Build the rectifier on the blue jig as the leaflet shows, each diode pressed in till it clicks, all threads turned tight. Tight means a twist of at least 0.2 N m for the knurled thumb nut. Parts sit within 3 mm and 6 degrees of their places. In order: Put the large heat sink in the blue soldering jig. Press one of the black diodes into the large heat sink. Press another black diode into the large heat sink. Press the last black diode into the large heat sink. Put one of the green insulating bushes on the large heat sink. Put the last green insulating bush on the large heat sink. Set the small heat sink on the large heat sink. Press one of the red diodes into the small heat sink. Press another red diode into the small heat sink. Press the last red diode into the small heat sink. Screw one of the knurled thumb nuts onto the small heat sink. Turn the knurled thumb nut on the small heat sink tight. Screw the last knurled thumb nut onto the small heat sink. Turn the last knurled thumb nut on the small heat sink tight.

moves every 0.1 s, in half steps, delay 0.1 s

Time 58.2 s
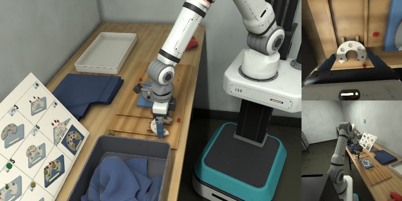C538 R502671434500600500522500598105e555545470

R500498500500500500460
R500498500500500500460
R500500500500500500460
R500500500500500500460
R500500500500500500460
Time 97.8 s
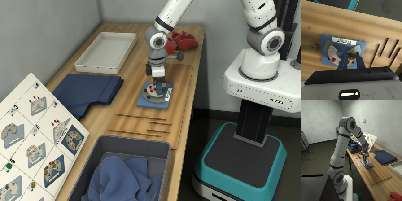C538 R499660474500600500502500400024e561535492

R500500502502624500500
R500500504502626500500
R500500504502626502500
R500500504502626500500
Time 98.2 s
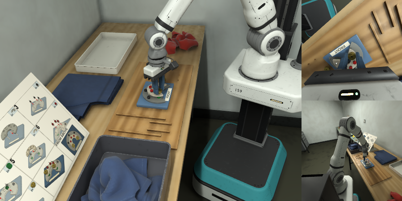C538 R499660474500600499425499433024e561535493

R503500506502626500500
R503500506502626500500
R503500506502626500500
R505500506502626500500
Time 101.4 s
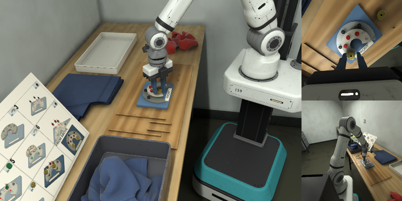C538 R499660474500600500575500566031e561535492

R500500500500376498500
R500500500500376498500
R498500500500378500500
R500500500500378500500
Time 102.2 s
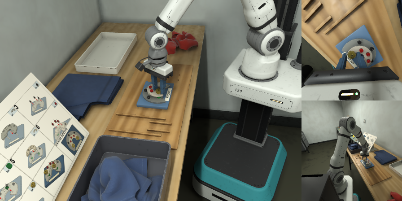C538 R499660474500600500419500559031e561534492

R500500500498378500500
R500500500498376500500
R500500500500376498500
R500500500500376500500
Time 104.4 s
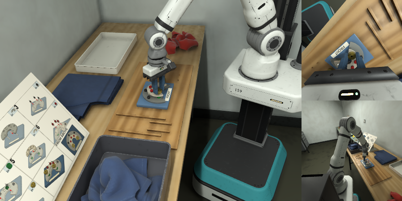C538 R499660474500600499418500443024e561535493

R502500504502626500500
R502500504502626500500
R502500504502626500500
R504500504502626500500
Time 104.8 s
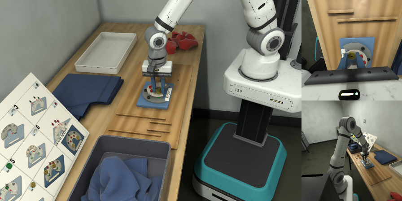C538 R499660474500600499404500528024e561535492

R504500504502626500500
R504500504502626500500
R504500504502626500500
R504500504502626500500
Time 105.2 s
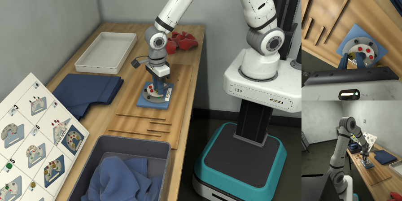C538 R499660474499600499461500592024e561535492

R504500504502624500500
R504500504502624498500
R504500502502626498500
R504500502502626500500
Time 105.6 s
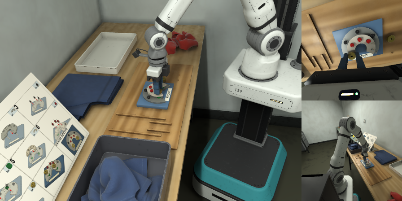C538 R499660474499600500546500589024e561535492

R504500502502626500500
R504500502500626500500
R504498502500626500500
R504498502500626500500
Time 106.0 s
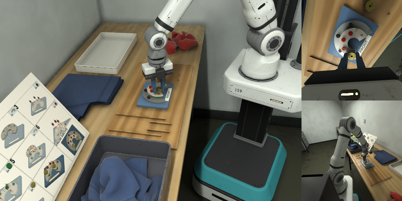C538 R499660474500600500598500520024e561535492

R504498502500626500500
R504498502500626500500
R502498502500618500510
R502498502502578500507
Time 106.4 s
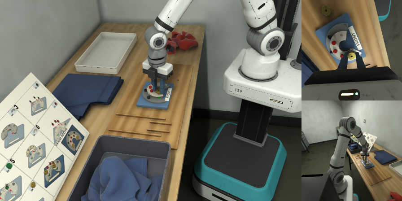C538 R499660474500600500577500436024e561535492

R502498502502526500500
R502498500500460500500
R500500500500408498500
R500500500500382498500
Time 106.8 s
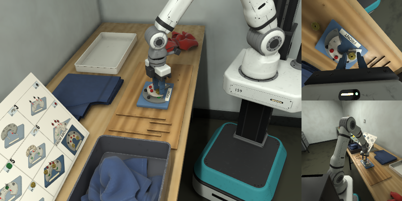C538 R499660474500600500562500421031e561535492

R500500500498378500500
R500500500498376500500
R500500500500376500500
R500500500500376498500
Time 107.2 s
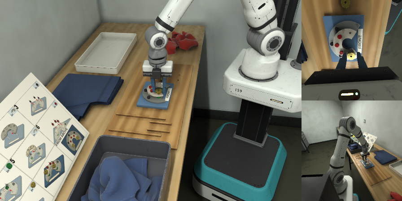C538 R499660474500600500600500496031e561535492

R500500500500378498500
R500500502500378500500
R500500500500376500500
R500498500500376498500
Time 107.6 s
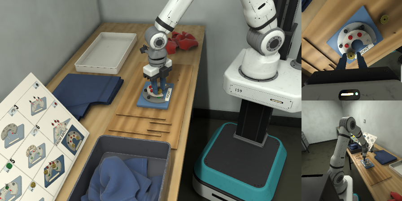C538 R499660474500600501567500575031e561535492

R498498500500378498500
R500500500498378500500
R500500500498376500500
R500500500500376500500
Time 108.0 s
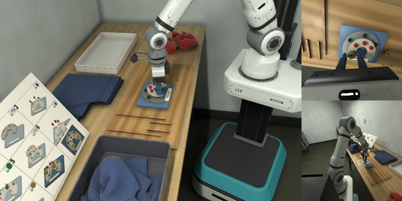C538 R499660474500600500484500599031e561535492

R500500500500376498500
R500500500500378498500
R500500500500378500500
R500500500500376500500
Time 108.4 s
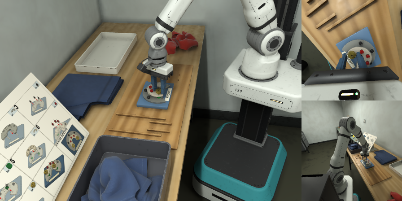C538 R499660474500600500413500550031e561535493

R500498500500376500500
R500498500498378500500
R500500500498378500500
R500500500500376500500
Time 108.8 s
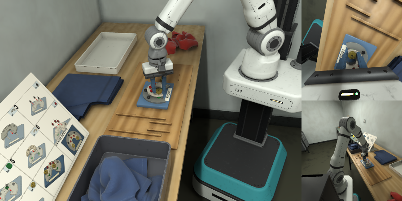C538 R499660474500600500407500464031e561534493

R500500500500376500500
R502500500500376500500
R500500500500384500469
R500500500500424500500
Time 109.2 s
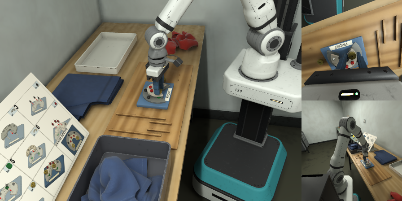C538 R499660474500600500469500405031e561535493

R500500500500468498500
hold
R502500502500500500500
hold
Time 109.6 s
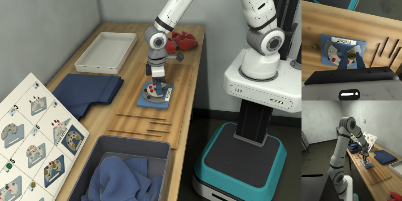C538 R499660474500600500504500400024e561535492

hold
hold
hold
R502500502500550500500
R502500502500600500500
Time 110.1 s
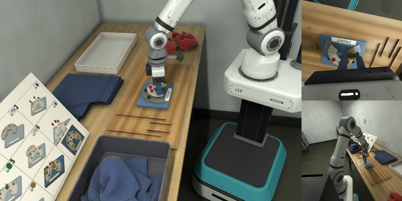C538 R499660474500600500501500400024e561535492

R502500502500624500500
R502500502500626500500
R502500504500626500500
R502500504500626500500
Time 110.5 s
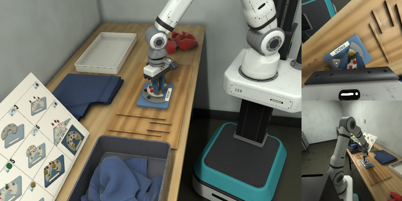C538 R499660474500600499425499434024e561535492

R502500504502626500500
R502500504502626500500
R502498504502626500500
R502498504502626500500
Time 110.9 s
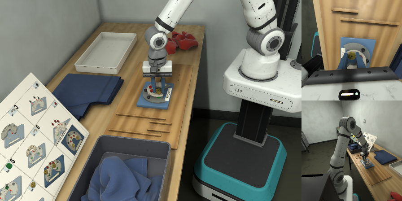C538 R499660474499600499401500516024e561535492

R504498504502626500500
R504498504502626500500
R504498504502626500500
R504498504502626500500
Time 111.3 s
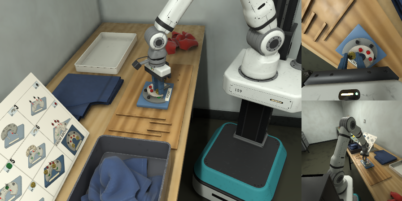C538 R499660474499600500451500587024e561535492

R504498504502626500500
R506498503502626500500
R506498501502626500500
R506498501502626498500
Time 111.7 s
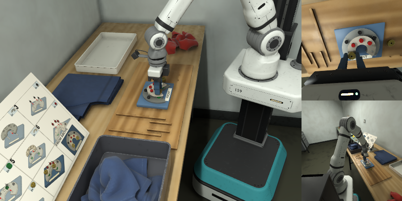C538 R498660474499600500537500593024e561535492

R506498501500626498500
R504498502500626498500
R504498502500626498500
R504498500500626500500
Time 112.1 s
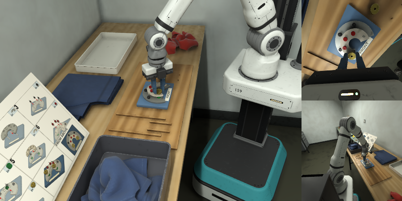C538 R499660474500600500595500530024e561535492

R504498500502626500500
R504498500502626500500
R502498500500626500500
R502498500500618500510
